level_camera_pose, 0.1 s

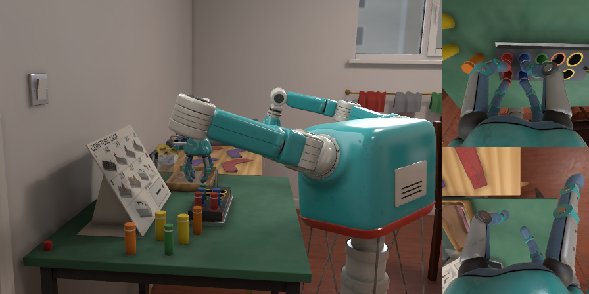R 204 330 1834, -19 97 16, 57 24 -78, 31, tips 0 -22 123, 90 0 114, 0 22 123, -96 0 108. L -67 343 1286, 0 100 1, -63 -1 78, 38, tips 0 25 123, 26 0 123, 0 -26 123, -25 0 123. Base. Camera 481, 0 19 98, 100 -1 0
R551582708481597516557524422031t500500500i500500500m500500500r500500500 L483586572500600501437499578038t500500500i500500500m500500500r500500500 B500500500

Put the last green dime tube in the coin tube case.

Ri504500497r500500501 L481586560500600500438500578038t500501501
